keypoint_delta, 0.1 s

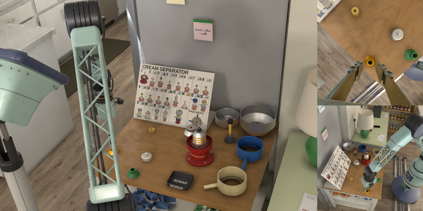R -325 1182 1557, 1 100 -1, 24 -1 -97, 46. Base. Camera 1992, -4 54 84, 100 8 0

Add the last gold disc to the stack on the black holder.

R501505499498499501498500501 B500500500
